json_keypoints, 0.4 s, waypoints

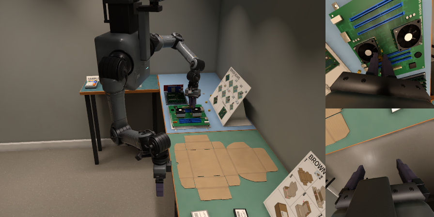R 313 -447 99, 0 0 -100, 24 -97 0, 94. L 297 364 85, 0 0 -100, -98 22 0, 14. Base. Camera 578 -1293 897, -25 86 -45, 96 28 -1
{"right": {"points": [312.8, -446.9, 219.2, 299.4, -392.0, 98.9, 326.7, -502.7, 99.4]}, "left": {"points": [296.8, 364.3, 204.9, 280.4, 367.9, 84.9, 313.6, 360.4, 84.9]}, "base": [0.0, 0.0, 0.000]}

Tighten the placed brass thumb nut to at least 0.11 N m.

{"right": {"points": [312.9, -447.0, 219.2, 299.6, -392.0, 99.0, 326.9, -502.7, 99.4]}, "left": {"points": [296.8, 364.3, 204.9, 276.8, 378.7, 84.9, 317.3, 349.6, 85.0]}, "base": [0.1, 0.0, 0.000]}
